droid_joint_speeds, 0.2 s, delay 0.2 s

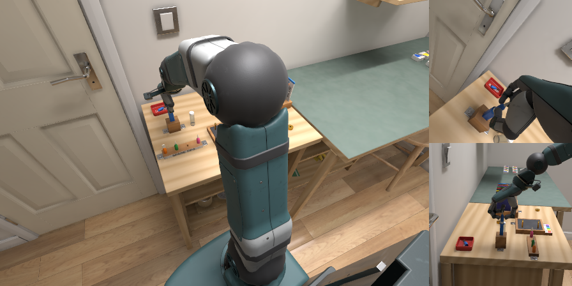R joints 6 13 107 23 1, 608 -43 928, 0 1 -100, 99 -12 0, 6, tips 18 32 106, 19 61 108, 6 45 68. Torso joints 474. Camera 6 132 1424, 56 -35 -75, -53 -85 0

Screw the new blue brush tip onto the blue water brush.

[0.00, 0.00, 0.00, 0.00, 0.00, 1.00, 0.007, 0.018, -0.005, -0.011, -0.019, -0.007, 0.000, 0.000, 0.000, 0.000]
